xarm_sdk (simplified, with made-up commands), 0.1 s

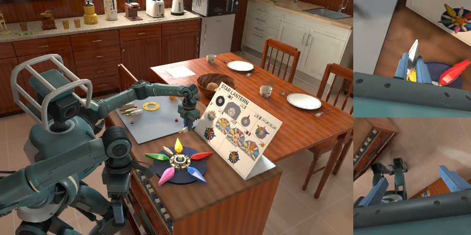R 330 -349 280, 0 0 -100, 0 -100 0, 110. L 533 288 84, 0 1 -100, 69 -72 -1, 17. Base. Camera 470 -877 911, 0 83 -55, 100 1 2
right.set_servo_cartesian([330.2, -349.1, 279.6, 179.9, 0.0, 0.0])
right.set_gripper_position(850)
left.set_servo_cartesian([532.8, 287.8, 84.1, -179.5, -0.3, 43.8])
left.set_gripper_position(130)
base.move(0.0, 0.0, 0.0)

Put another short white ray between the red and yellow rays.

right.set_servo_cartesian([330.1, -349.1, 279.7, 180.0, 0.0, 0.0])
left.set_servo_cartesian([536.7, 239.9, 84.3, -179.5, -0.2, 50.2])
left.set_gripper_position(0)
